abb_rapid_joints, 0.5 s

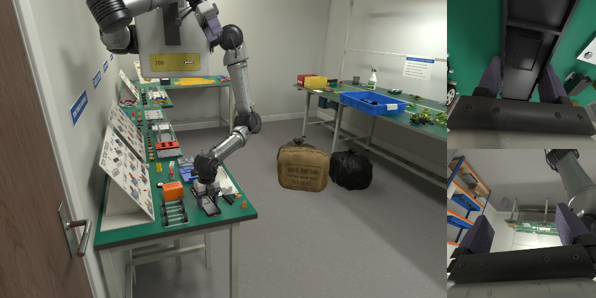R joints 103 -10 -64 122 89 -92 32, 207 166 647, 16 43 -89, -95 -16 -25, 94. L joints 6 15 -40 87 16 -82 60, 356 121 15, 0 0 -100, -38 93 0, 56. Torso joints 567. Base. Camera 1332 155 674, -92 3 -40, 4 100 -1
T_ROB_R: MoveAbsJ [102.6,-9.9,-64.1,122.1,88.6,-91.6,31.7], vmax, fine, tool0;
T_ROB_R: g_MoveTo 94.0;
T_ROB_L: MoveAbsJ [5.8,14.9,-40.2,87.2,15.5,-82.1,60.2], vmax, fine, tool0;
T_ROB_L: g_MoveTo 55.7;
Set_torso [566.6];
Set_base [0.0,0.0,0.0];

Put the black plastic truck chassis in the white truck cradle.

T_ROB_L: MoveAbsJ [5.5,15.4,-40.0,89.6,15.8,-84.4,60.5], vmax, fine, tool0;
T_ROB_L: g_MoveTo 45.6;
Set_base [-0.2,-0.1,0.0];
